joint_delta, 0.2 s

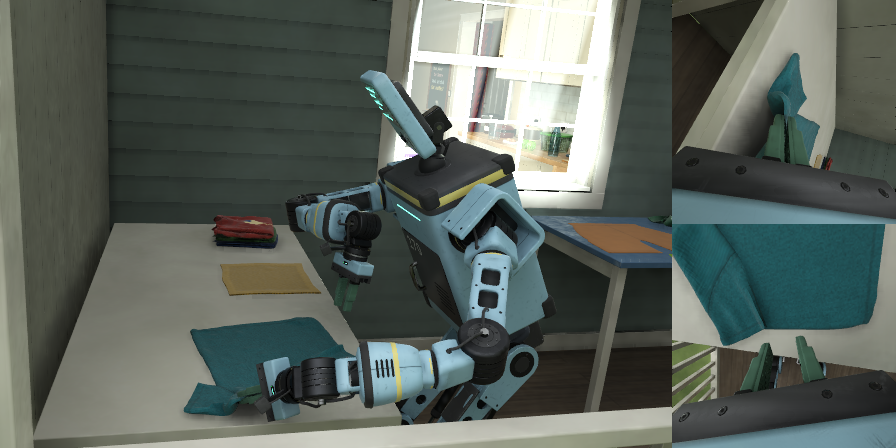R joints 103 4 -85 118 68 -100 91, 339 62 913, 19 7 -98, 33 -94 -1, 31. L joints 64 58 -47 77 119 -42 -167, 618 354 839, 56 -65 -51, 18 -51 84, 3. Torso joints 412. Base. Camera 775 1488 1514, -26 -93 -26, -97 25 8

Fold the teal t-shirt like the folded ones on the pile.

R500504501502500500498500 L502497499499498501502499 B500500500
